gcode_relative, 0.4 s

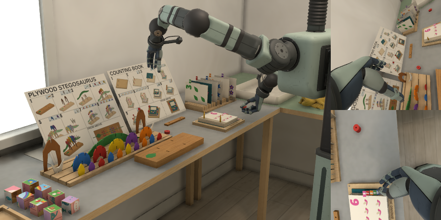R 507 -132 66, 69 58 -42, -12 -48 -87, 6, tips 12 30 104, 20 48 105, 5 48 105, -8 35 51. L 530 372 326, 0 1 -100, -91 41 1, 81, tips 13 10 103, 18 -89 104, 3 -89 105, -11 -90 102. Base. Camera -914 1408 694, 76 -57 -30, -60 -80 0

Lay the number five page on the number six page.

T1 G91 G1 X54.0 Y-51.0 Z22.2 A-14.8 B-7.0 C4.1 S6.4
T1 M100 (middle) 0.5 0.9 0.0
T1 M100 (ring) 0.1 -1.3 3.8
T2 G91 G1 X0.4 Y0.3 Z-0.3
